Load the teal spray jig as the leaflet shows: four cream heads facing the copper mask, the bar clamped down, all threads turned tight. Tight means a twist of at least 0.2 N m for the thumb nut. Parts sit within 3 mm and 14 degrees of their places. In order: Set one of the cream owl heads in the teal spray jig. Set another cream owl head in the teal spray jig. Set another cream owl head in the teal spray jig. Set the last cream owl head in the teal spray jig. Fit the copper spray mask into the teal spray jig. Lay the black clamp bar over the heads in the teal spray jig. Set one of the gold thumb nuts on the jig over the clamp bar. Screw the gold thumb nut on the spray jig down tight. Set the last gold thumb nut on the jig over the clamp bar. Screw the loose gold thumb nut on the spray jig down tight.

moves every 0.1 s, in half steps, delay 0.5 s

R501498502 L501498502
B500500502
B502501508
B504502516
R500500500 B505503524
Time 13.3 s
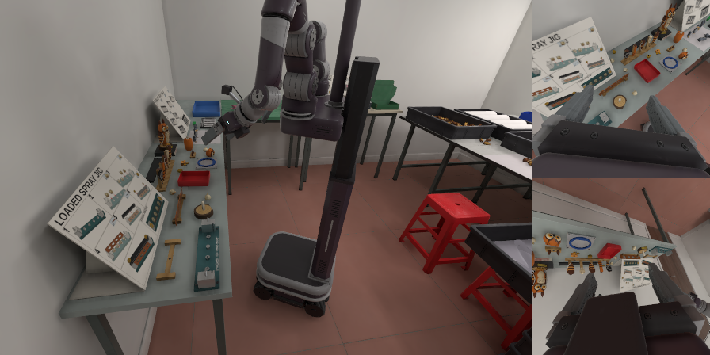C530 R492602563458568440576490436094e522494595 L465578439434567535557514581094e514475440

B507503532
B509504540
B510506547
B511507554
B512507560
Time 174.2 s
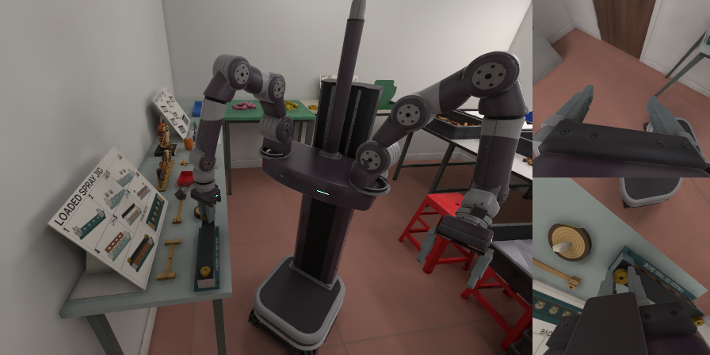C530 R457647422500600500583500444024e479528444 L612619347447567448439514578094e625515394

R500498503500390500500
R500498503500390500500
R498498501502390499500
R498500501502390499500
R500500500500390500500
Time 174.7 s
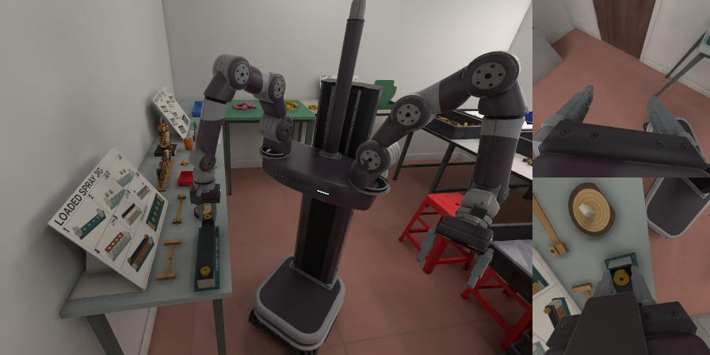C530 R458648423500600501598500520035e479528444 L612619347447567447440514578094e625515394

R501498502499392498500
R500498503502390499500
R498500501500390500500
R498500501500390500500
R500498503500390500500
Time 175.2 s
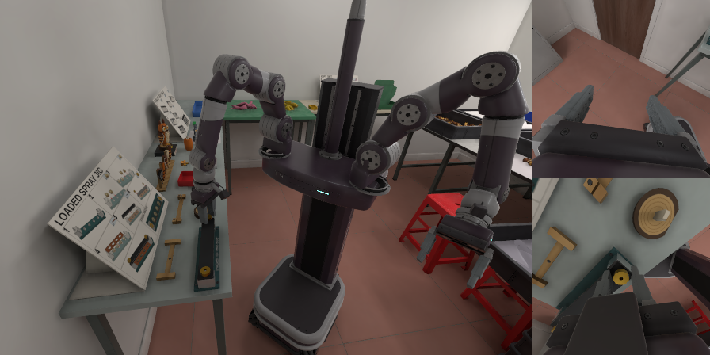C530 R457648423500600501533499595035e479528444 L612619347447567447439514578094e625515394

R501498502500390500500
R498498501502392499500
R498500501502390499500
R498500501500390500500
R501500502500390500500
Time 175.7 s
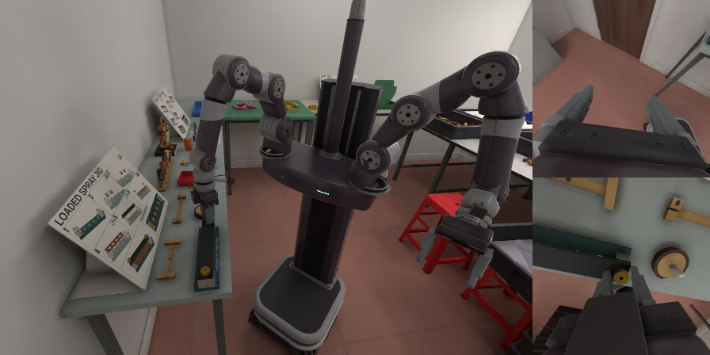C530 R458648423500600501436499576035e479528444 L612619347447567447439514578094e625515394

R501498502500390500500
R500498503500390500500
R500498503500390500500
R500500503500390500500
R498500501500390500500
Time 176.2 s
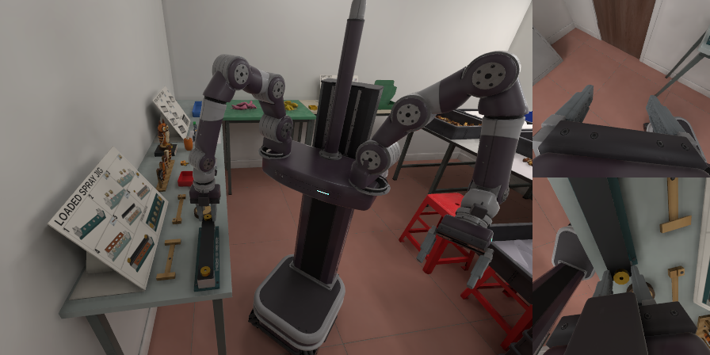C530 R457648422500600501401500484035e479528444 L612619347447567447439514578094e625515394

R498500501500392500500
R501498502500394500500
R501498502500408500500
R498498501500434500465
R498500501500488500500
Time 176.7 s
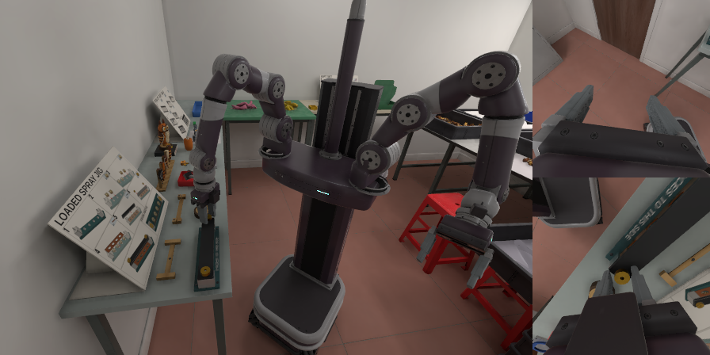C530 R458647423500600501464501407035e479527444 L612619347447567447439514578094e625515394

R500500503500542500500
R500500503500582500500
R500500503500602500500
R500500503500608500500
R500500503498610501500
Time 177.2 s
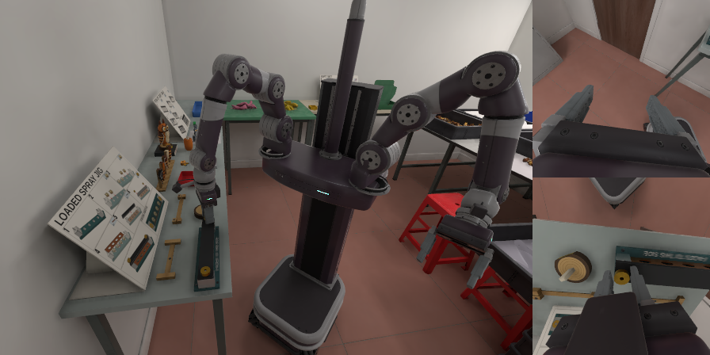C530 R458647422500600501548501412026e479527443 L612619347447567447439514578094e625515394

R500500503498610501500
R500500503500610500500
R500500503499610498500
R500500503500610500500
R500500503500608500500
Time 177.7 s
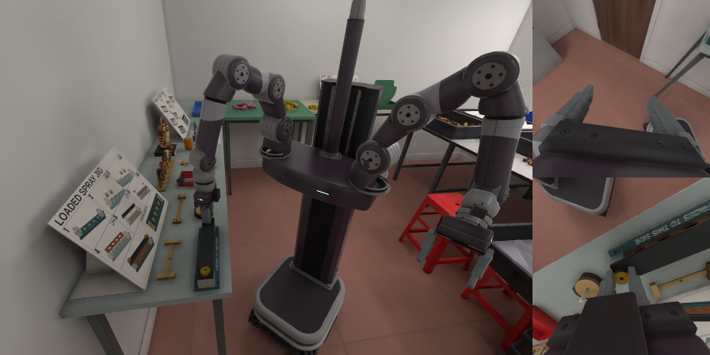C530 R458647422500600501479501402026e479527443 L612619347447567448439514578094e625515394

R500500503500608500500
R500500503500610500500
R500500503498610501500
R500500503498610501500
R500500503500610500500
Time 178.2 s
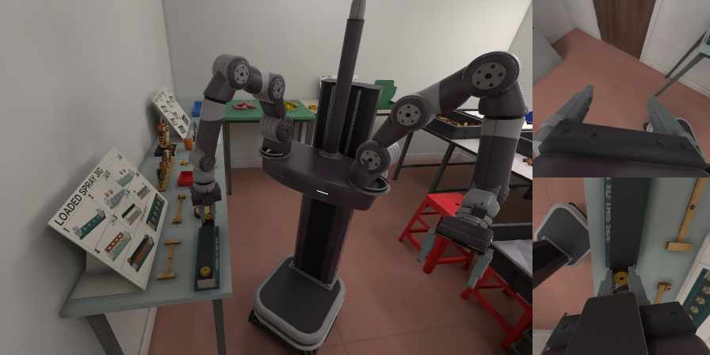C530 R457648422500600501405500469025e479528444 L612619347447567447440514578094e625515394

R500500503500610500500
R500500503500610500500
R500500503500610500500
R500500503500610500500
R500500503500610500500
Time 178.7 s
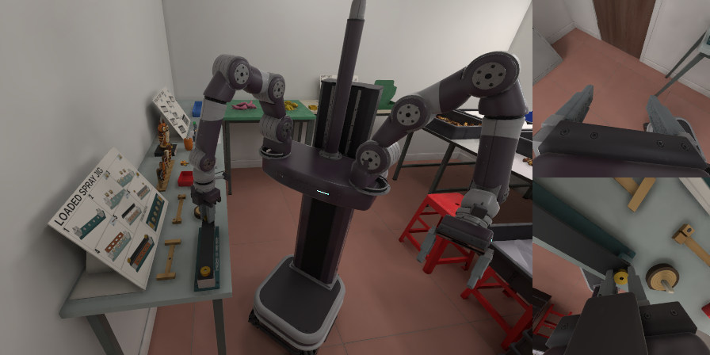C530 R457648422500600501424500565024e479528444 L612619347447567448439514578094e625515394

R500500503500610500500
R500500503501610502500
R500500503501610502500
R500500503498610501500
R500500503498610501500
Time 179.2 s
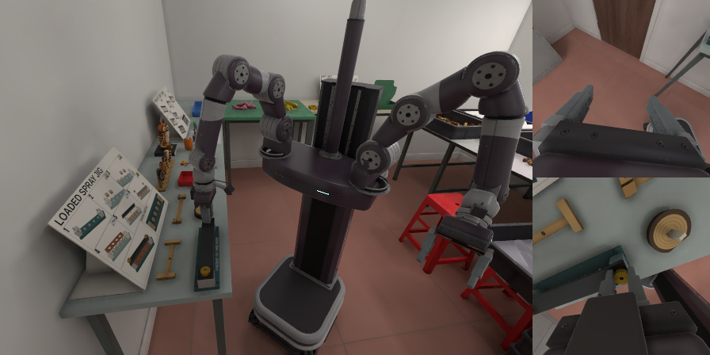C530 R457648422501600501517499599024e479528444 L612619347447567447439514578094e625515394

R500500503500610500500
R500500503501606502500
R500500503501590502500
R500500503500570500500
R500500503500540500500
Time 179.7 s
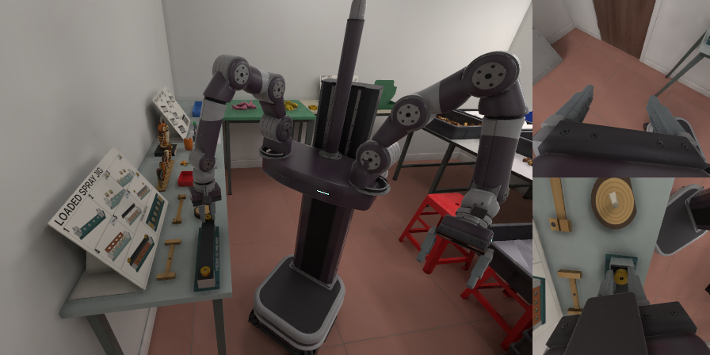C530 R457648422501600501593499536024e479528444 L612619347447567448439514578094e625515394

hold
hold
hold
R500500503500472500511
R500500503500442500500
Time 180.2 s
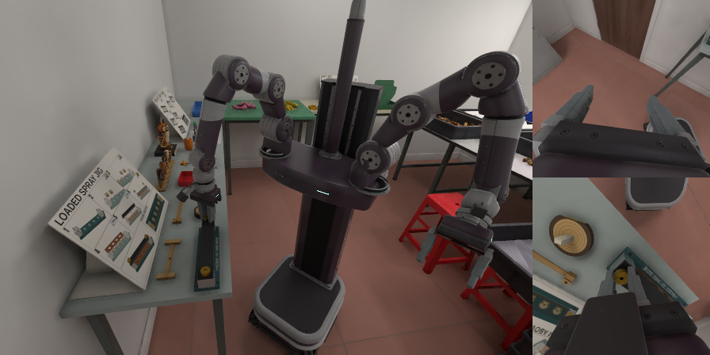C530 R457648422501600501587500451024e479528444 L612619347447567447439514578094e625515394

R500500503500416500500
R500500503500400500500
R500498500500392500500
R500498500500390500500
R498498501500390500500
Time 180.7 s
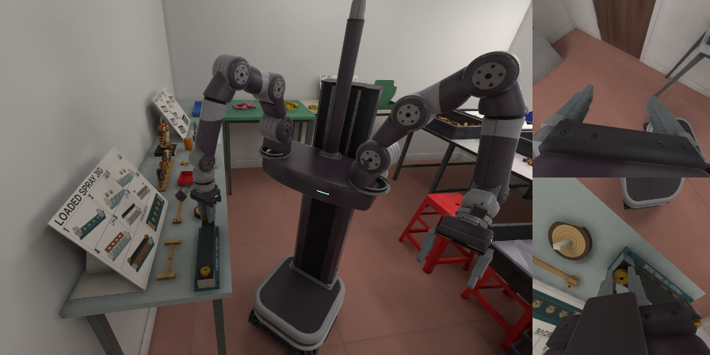C530 R458648422501600501588500452029e479528444 L612619347447567447439514578094e625515394

R500500503499392498500
R500500503499392498500
R498498501500390500500
R498498501500390500500
R500500500500390500500
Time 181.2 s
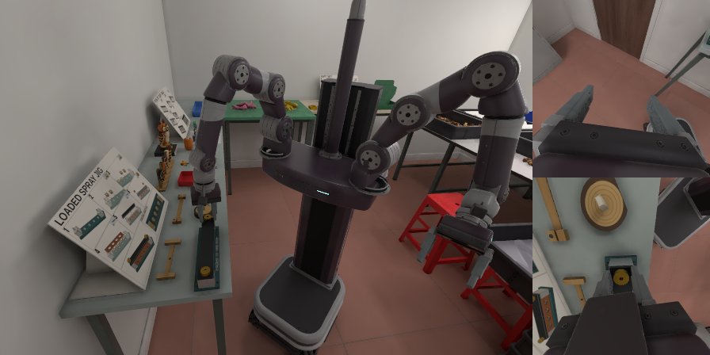C530 R458648422500600501591500541035e479528444 L612619347447567447439514578094e625515394

R501500502500390500500
R500498503502390499500
R498498501502392499500
R498500501500392500500
R500500503500390500500
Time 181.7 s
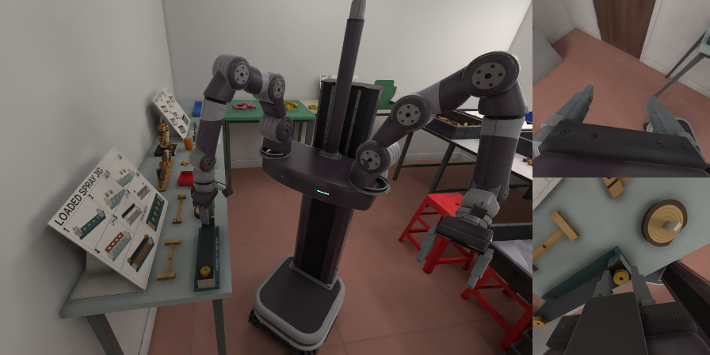C530 R457648423500600501512499599035e479528444 L612619347447567447439514578094e625515394

R500498503500390500500
R500498500500390500500
R500498500500390500500
R500500503500390500500
R500500503500392500500
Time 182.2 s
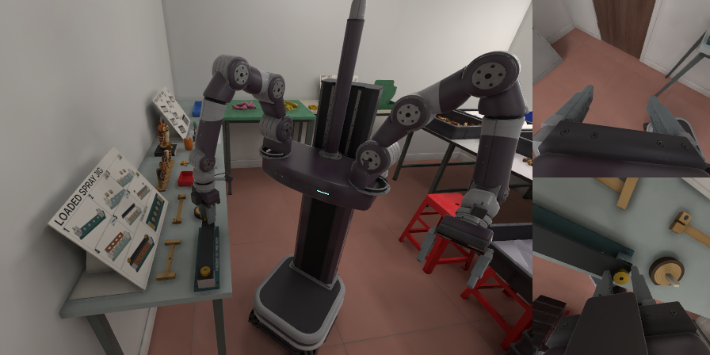C530 R457648422500600501421500562035e479528443 L612619347447567447439514578094e625515394

R500500503500392500500
R498498501500390500500
R498498501500390500500
R501498502500390500500
R501500502500392500500
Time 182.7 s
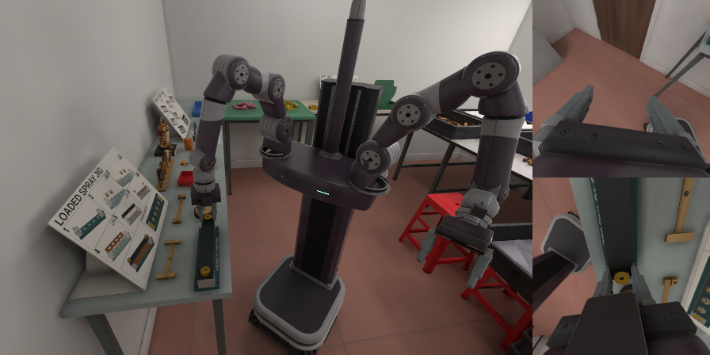C530 R458648423500600501407500464035e479528444 L612619347447567447439514578094e625515394

R500500503500394500500
R498500501500408500500
R498498501500434500465
R501498502500488500500
R501498502500542500500
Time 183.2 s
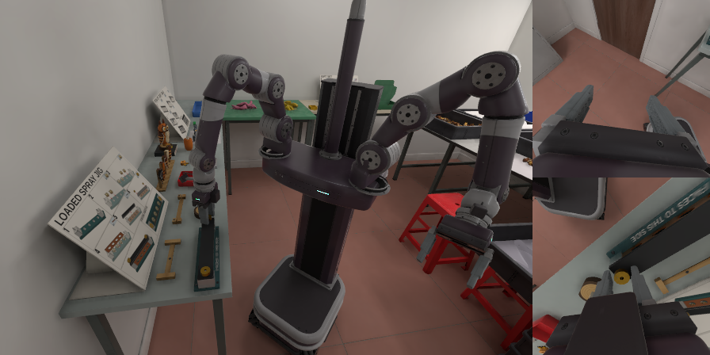C530 R458648423500600501483501401035e479528443 L612619347447567447439514578094e625515394

R500500503500582500500
R500500503500602500500
R500500503500608500500
R500500503500610500500
R500500503500610500500
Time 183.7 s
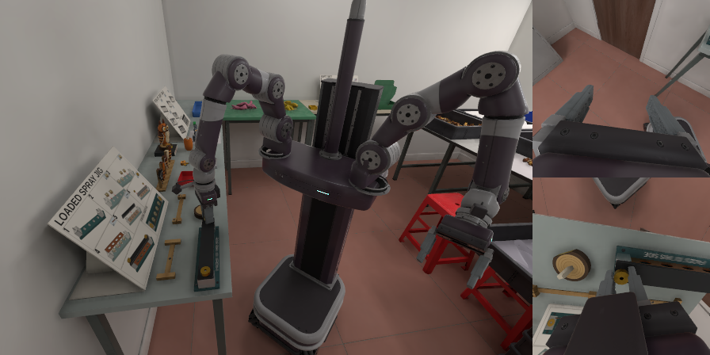C530 R457648422500600501546501411026e479528443 L612619347447567447439514578094e625515394

R500500503498610501500
R500500503498610501500
R500500503500610500500
R500500503500610500500
R500500503500610500500
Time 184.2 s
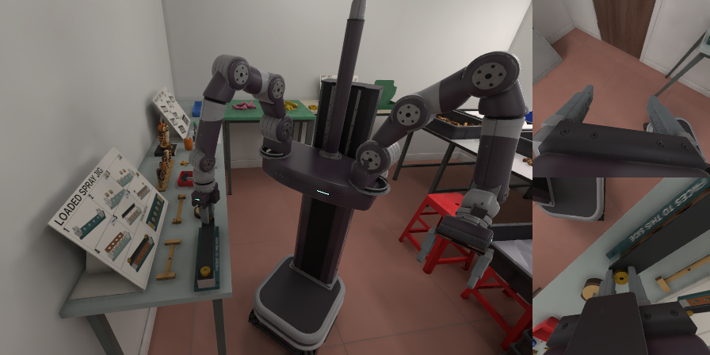C530 R457648422500600501458501409026e479528443 L612619347447567447439514578094e625515394

R500500503500610500500
R500500503500604500500
R500500503500578500500
R500500503500552500500
R500500503498540501500
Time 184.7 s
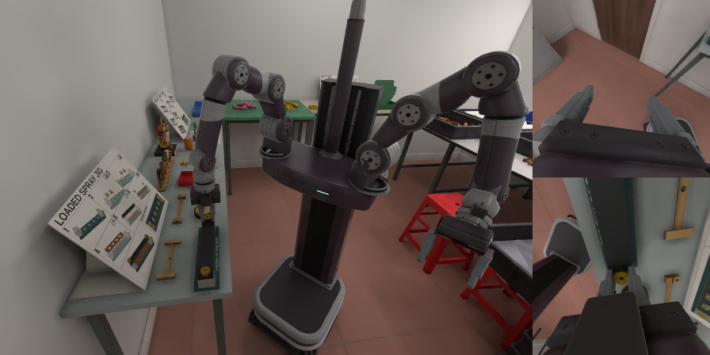C530 R457648422500600501401500489026e479528443 L612619347447567448439514578094e625515394

R500500503498536501500
R500500503500536500500
R500500503500540500500
R500500503500566500500
R500500503500594500500
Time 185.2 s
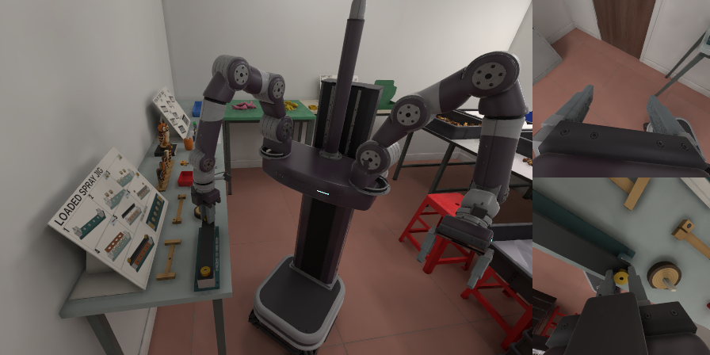C530 R458648422501600501424500565026e479528443 L612619347447567448439514578094e625515394

R500500503500606500500
R500500503500610500500
R500500503500610500500
R500500503500610500500
R500500503500610500500
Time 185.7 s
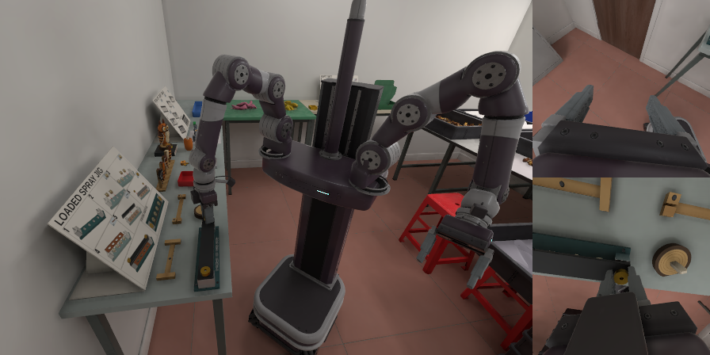C530 R458648422500600500458500591026e479528444 L612619347447567448439514578094e625515394

R500500503500610500500
R500500503500610500500
R500500503500604500500
R500500503500578500500
R500500503500552500500
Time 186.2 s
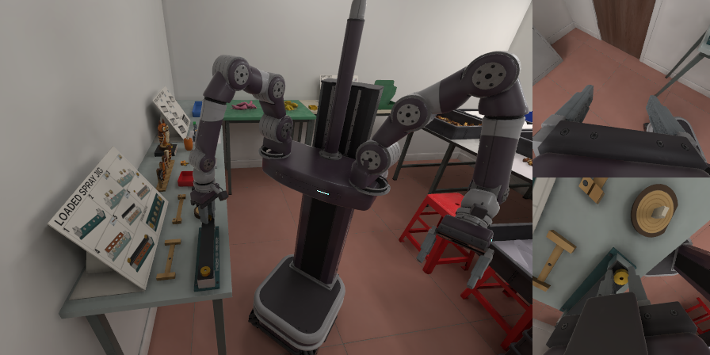C530 R458648422500600501556499583026e479528444 L612619347447567447439514578094e625515394

R500500503500540500500
R500500503500536500500
R500500503500536500500
R500500503500538500500
R500500503501548502500
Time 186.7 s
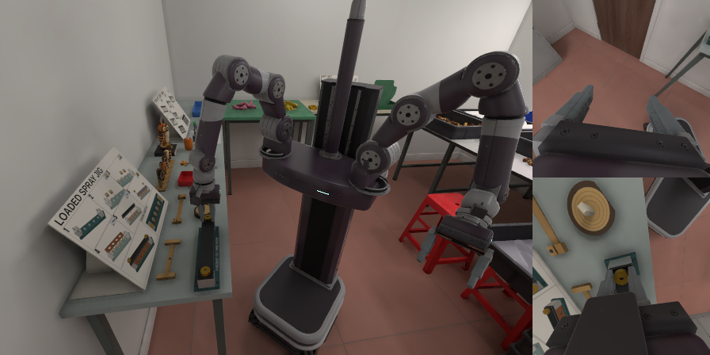C530 R457648422501600501600499505026e479528444 L612619347447567448439514578094e625515394

R500500503501554502500
R500500503500536500500
hold
R500500503500502500500
hold
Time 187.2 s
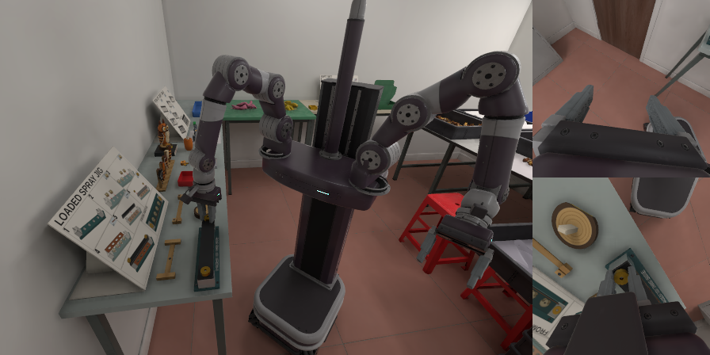C530 R457648422501600501595500469026e479528444 L612619347447567447439514578094e625515394

hold
R500500503500472500510
R500500503500442500500
R500500503500416500500
R501498502500400500500
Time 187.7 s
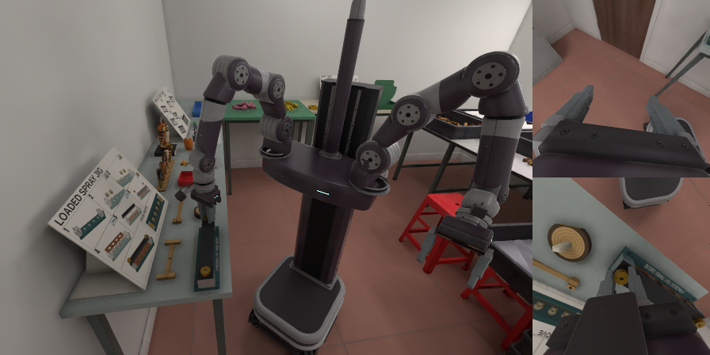C530 R457648422500600501583500445026e479528443 L612619347447567447439514578094e625515394

R500498500500392500500
R498498501499390498500
R498500501499390498500
R498500501500390500500
R498498501500390500500
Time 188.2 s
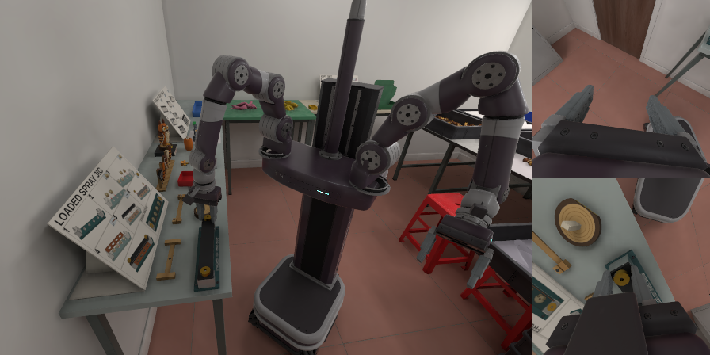C530 R458648423500600501599500489036e479528443 L612619347447567447440514578094e625515394

R501498502500390500500
R501498502500390500500
R498500501502390499500
R498500501502392499500
R498500501500392500500
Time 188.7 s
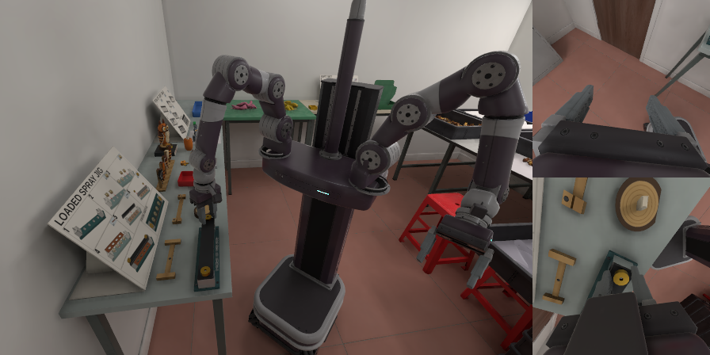C530 R458648423500600501560499580036e479528443 L612619347447567447439514578094e625515394

R500498503500390500500
R500498503500390500500
R501498502500390500500
R500500500502390499500
R498500501502390499500
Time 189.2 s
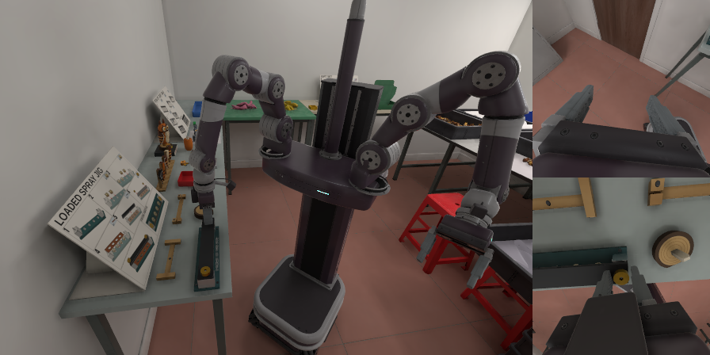C530 R458648422500600501463499593036e479528443 L612619347447567447439514578094e625515394

R500500503500390500500
R500498503500390500500
R500498503500392500500
R500500503500392500500
R501500502500394500500
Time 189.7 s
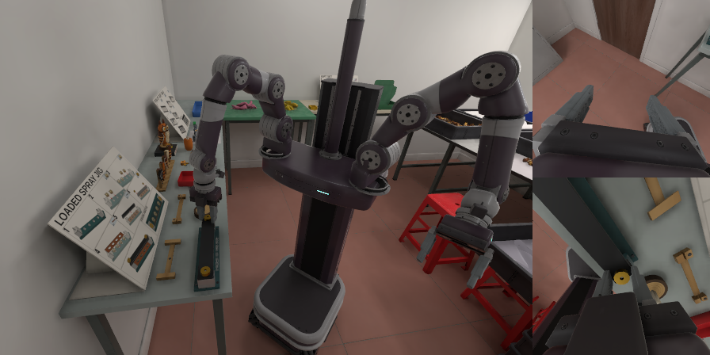C530 R458648422500600501401500515036e479528443 L612619347447567447439514578094e625515394

R501500502500408500500
R498498501500434500465
R498498501500486500500
R500500503500536500500
R500500503500572500500
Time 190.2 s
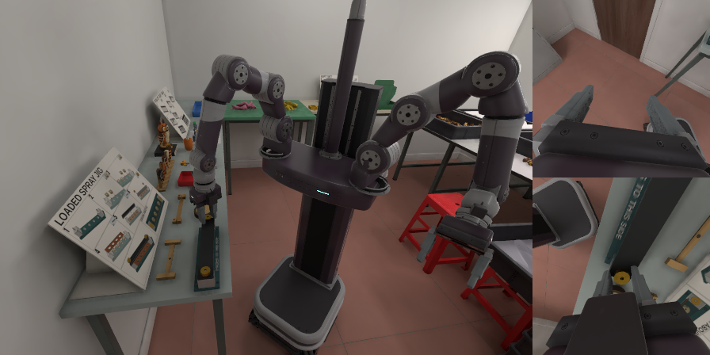C530 R458648423500600501436500423036e478528443 L612619347447567447439514578094e625515394

R500500503500592500500
R500500503500600500500
R500500503500600500500
R500500503500600500500
R500500503500600500500
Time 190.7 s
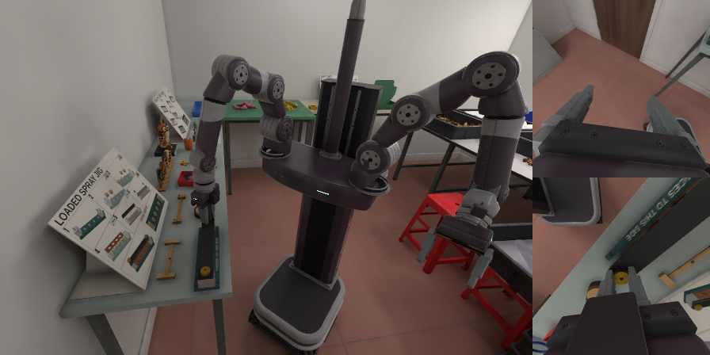C530 R457648422500600501451501413026e478528443 L612619347447567447439514578094e625515394

R500500503500600500500
R500500503498600501500
R500500503498600501500
R500500503500598500500
R500500503500592500500
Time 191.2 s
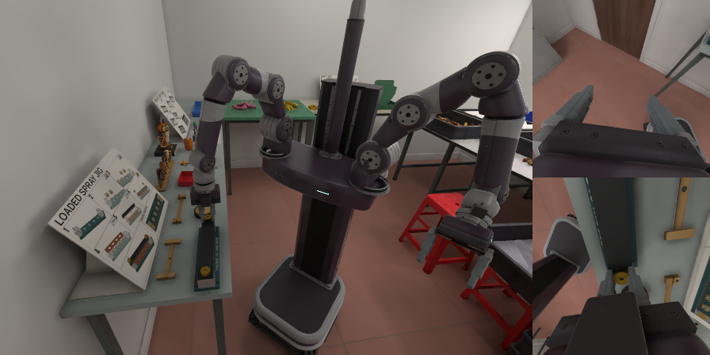C530 R457648422500600501401500488026e478528443 L612619347447567447439514578094e625515394

R500500503500582500500
R500500503500570500500
R500500503500562500500
R500500503500560500500
R500500503500556500500
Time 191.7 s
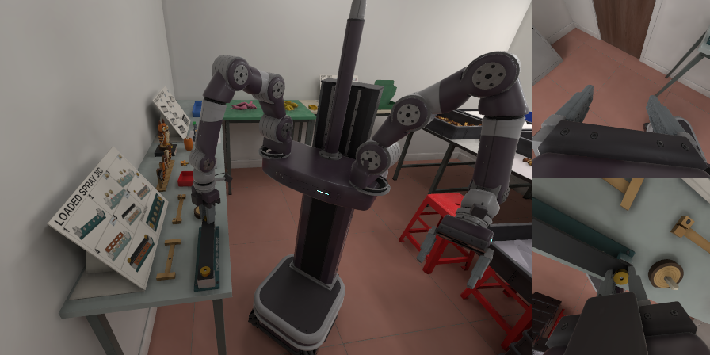C530 R457648422500600501431500572026e478528443 L612619347447567448439514578094e625515394

R500498503500484500500
hold
R500498503500484500500
hold
hold
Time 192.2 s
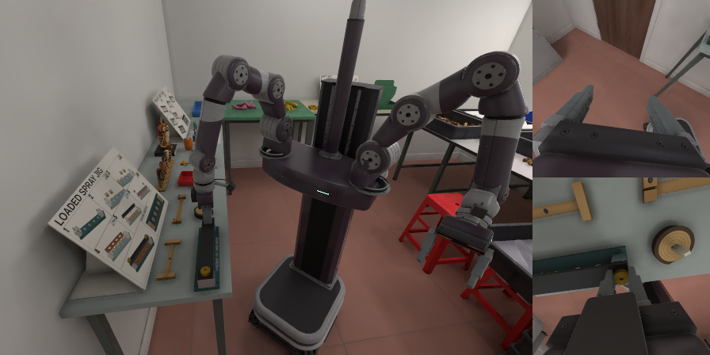C530 R458648422500600501486499599026e478528443 L612619347447567447439514578094e625515394

R500500503500510500500
R500500503500520500500
R500500503500524500500
R500500503500498500500
hold
hold
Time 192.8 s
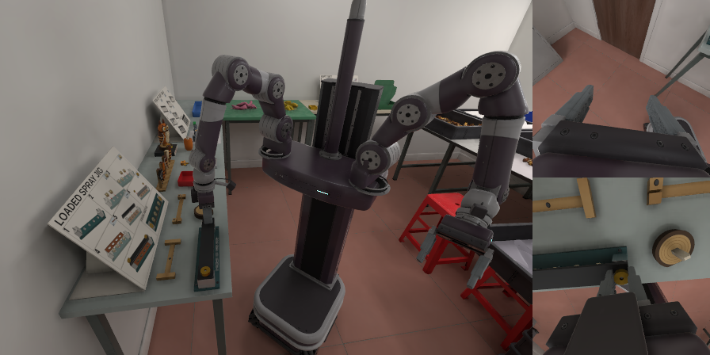C530 R458648422500600501474500597025e478528443 L612619347447567448439514578094e625515394

hold
hold
R500498503500500500511
hold
hold
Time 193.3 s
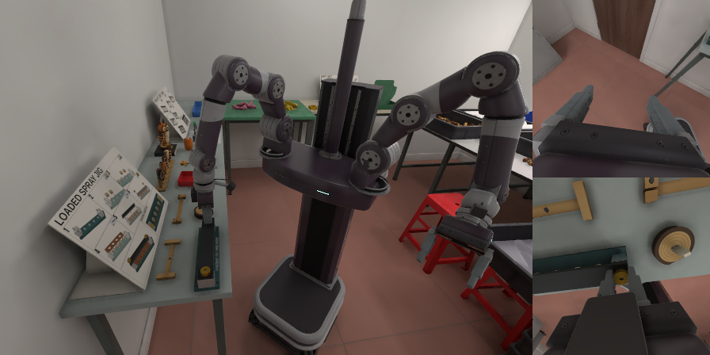C530 R458648422500600501479500598025e478528443 L612619347447567448439514578094e625515394

hold
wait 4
R500500503
hold
hold
R498480504
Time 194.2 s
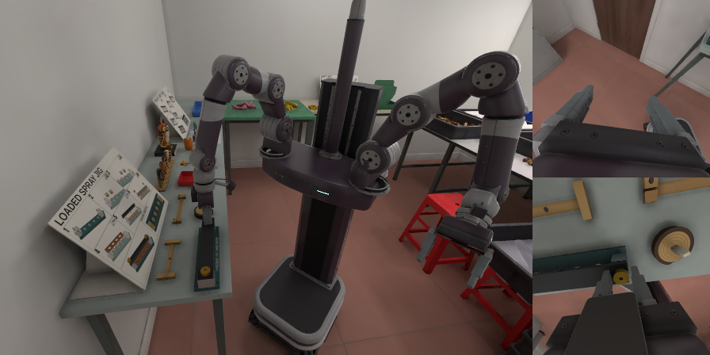C530 R458648423500600501479499598036e478528443 L612619347447567447439514578094e625515394

R501456507
R513434515
R523420525
R532420533
R536430537
R530450530
R519468520
R509484511
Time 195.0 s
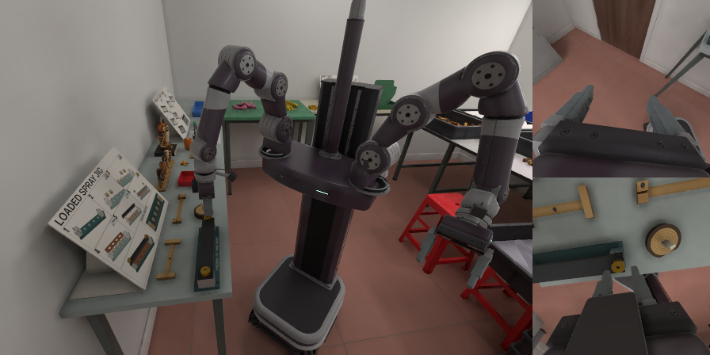C530 R459638425500600500479500598036e483522448 L612619347447567448440514578094e625515394

hold
R500500503
hold
hold
hold
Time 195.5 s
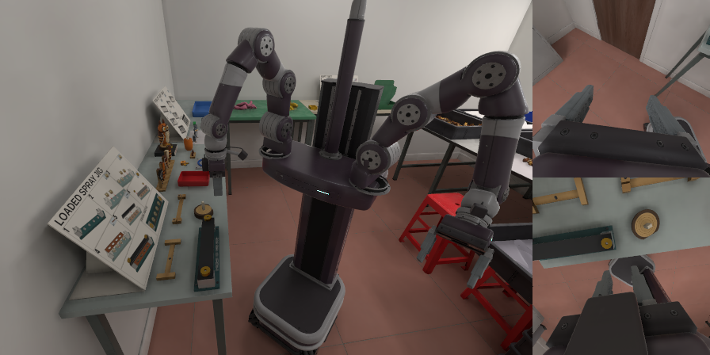C530 R466623432500600500479500598036e495510460 L612619347447567447439514578094e625515394

hold
hold
hold
hold
hold
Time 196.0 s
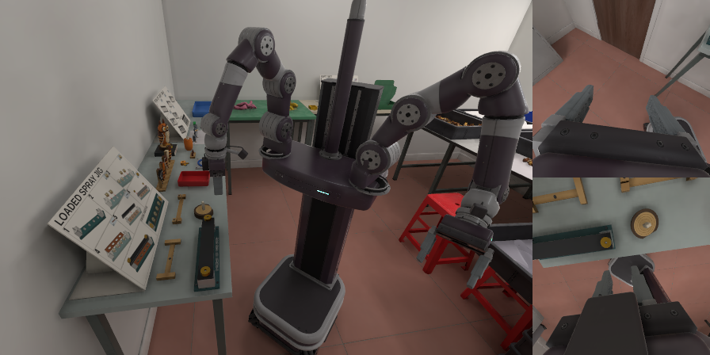C530 R466623432500600501479499598036e496510461 L612619347447567447439514578094e625515394

hold
hold
hold
hold
hold
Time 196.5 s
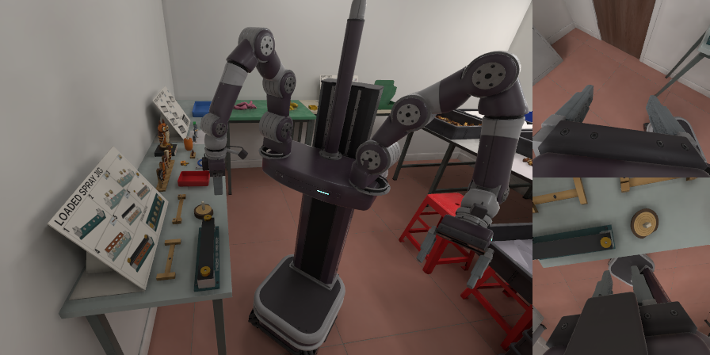C530 R466623432500600501479499598036e496510461 L612619347447567447439514578094e625515394

done
